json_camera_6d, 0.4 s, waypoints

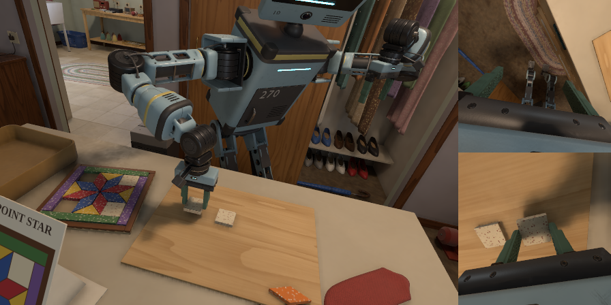R -100 145 753, -11 84 53, -97 -21 13, 52. L 495 -189 882, -11 84 52, -85 19 -49, 110. Base. Camera 1362, 11 -84 -53
{"right": {"position": [-0.100, 0.145, 0.753], "rotation": [-0.219, 0.497, -0.840, -0.969, -0.212, 0.127], "gripper": 0.052}, "left": {"position": [0.495, -0.189, 0.882], "rotation": [0.516, 0.500, -0.695, -0.849, 0.192, -0.493], "gripper": 0.110}, "base": [0.000, 0.000, 0.000]}

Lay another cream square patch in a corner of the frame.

{"right": {"position": [-0.252, 0.125, 0.729], "rotation": [-0.131, 0.514, -0.848, -0.985, -0.163, 0.054], "gripper": 0.050}, "left": {"position": [0.495, -0.189, 0.882], "rotation": [0.516, 0.500, -0.695, -0.849, 0.192, -0.492], "gripper": 0.110}, "base": [0.000, 0.000, 0.000]}
